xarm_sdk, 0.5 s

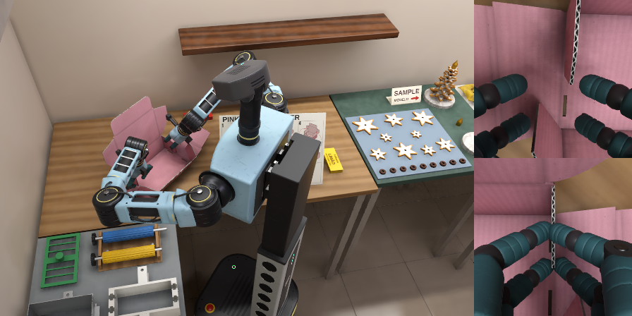R 485 -186 73, 55 -7 -83, -12 -99 0, 0, tips 19 -7 130, 19 3 127, -19 8 132, -19 -7 130. L 497 59 66, 21 -2 -98, -12 -99 0, 36, tips 19 26 110, 19 -26 110, -19 -26 111, -19 26 110. Base. Camera -310 832 1351, 29 -61 -73, -89 -46 3
right.set_servo_cartesian([485.4, -185.9, 73.1, 180.0, -33.7, -7.1])
right.set_gripper_position(0)
right.move_thumb(18.9, -7.4, 130.5)
right.move_index(18.6, 3.5, 127.1)
right.move_middle(-18.6, 7.7, 131.6)
right.move_ring(-18.6, -7.3, 129.7)
left.set_servo_cartesian([496.6, 59.4, 65.6, -179.9, -12.0, -6.8])
left.set_gripper_position(272)
left.move_thumb(18.6, 26.1, 110.4)
left.move_index(18.6, -25.9, 110.5)
left.move_middle(-18.6, -26.0, 110.7)
left.move_ring(-18.6, 25.8, 110.5)
base.move(0.0, 0.0, 0.0)

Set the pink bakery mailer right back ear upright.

right.set_servo_cartesian([485.6, -186.0, 70.4, 179.8, -33.1, -6.9])
right.move_thumb(19.0, -0.3, 127.5)
right.move_index(18.6, -5.8, 123.4)
right.move_middle(-18.6, 1.3, 128.8)
right.move_ring(-18.6, 3.8, 124.1)
left.set_servo_cartesian([496.9, 59.7, 34.7, -179.8, -12.0, -6.9])
left.set_gripper_position(275)
left.move_thumb(18.6, 26.6, 110.5)
left.move_index(18.6, -26.3, 110.6)
left.move_middle(-18.6, -26.5, 110.9)
left.move_ring(-18.6, 26.2, 110.7)
base.move(0.0, 0.1, 0.0)
